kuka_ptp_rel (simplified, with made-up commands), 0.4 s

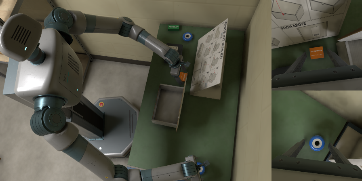R joints 31 33 -30 66 42 -69 0, 685 -419 26, 25 5 -97, 16 -99 -1, 106. L joints 37 25 -57 80 37 -72 25, 655 168 25, 24 -8 -97, -31 -95 0, 93. Torso joints 911. Camera 573 -472 1483, -15 36 -92, 98 -3 -17

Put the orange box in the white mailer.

R: PTP_REL {A1 0.00, A2 -0.13, A3 -0.02, A4 -0.36, A5 -0.03, A6 0.25, A7 -0.16}
L: PTP_REL {A1 -0.10, A2 -0.17, A3 -0.03, A4 -0.33, A5 -0.12, A6 0.25, A7 -0.07}
L: GRIP(94.1)
